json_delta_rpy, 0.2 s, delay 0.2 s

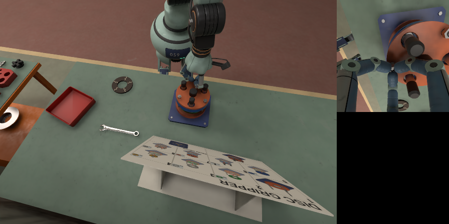R 399 52 114, 0 0 -100, 65 -76 0, 7, tips 0 -12 132, 10 6 131, -10 6 131. Base. Camera 806 -47 614, -48 -2 -88, 1 100 -2

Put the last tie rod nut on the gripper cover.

{"arm": {"thumb": {"thumb_x": 0.0, "thumb_y": -6.0, "thumb_z": 2.9}, "index": {"index_x": 6.8, "index_y": 4.5, "index_z": 4.5}, "middle": {"middle_x": -7.5, "middle_y": 3.9, "middle_z": 4.6}}}
